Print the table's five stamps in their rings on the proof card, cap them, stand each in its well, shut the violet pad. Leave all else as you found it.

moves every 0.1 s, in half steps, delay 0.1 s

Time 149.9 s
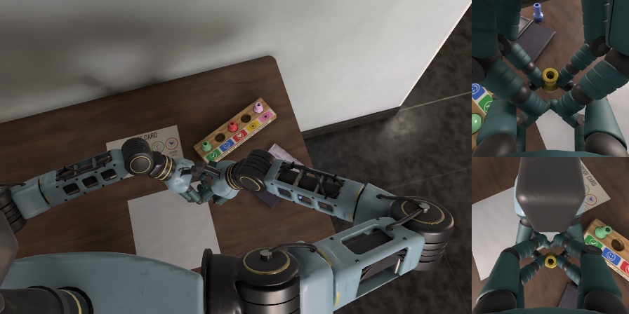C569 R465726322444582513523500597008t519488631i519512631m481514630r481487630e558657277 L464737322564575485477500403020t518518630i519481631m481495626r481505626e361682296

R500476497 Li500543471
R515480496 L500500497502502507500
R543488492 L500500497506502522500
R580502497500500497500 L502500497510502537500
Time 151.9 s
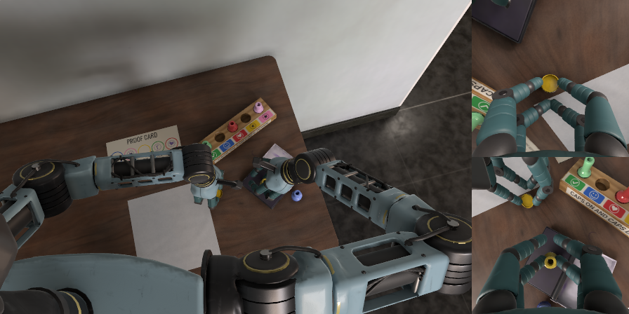C569 R496737327447584513523500597008t519488631i519512631m481513629r481487629e563648269 L464743322500600500477500403020t518518630i519481631m481495626r481505626e390673306

R498500496 L498496499t500478490i500535480m500522485r500478485
R498494496 Lt500492498i500513496m500508496r500492496
R497484498 L498494499t500501500i500499500m500499500r500501500
R496474499 L497490498t500503500i500497500m500497500r500503500
R484454505 L490470493499500494500t500505500i500496500m500496500r500504500
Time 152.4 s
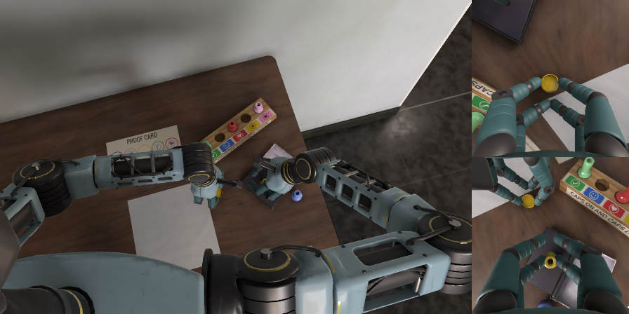C569 R496736327447584513523500597008t519488631i519512631m481513629r481487629e563647269 L464742322500600500477500403024t518519630i519479631m481493627r481507627e390673306

R468440513 L479452484496500485500t500508500i500494499m500486502r500513502
R433444532 L454446471492500467500i500495500m500485504r500515504
R400460550 L431452458488500449500t500502501i500498500m500487503r500514503
R374478561e455566584 L415466446485500436500m500492502r500509502
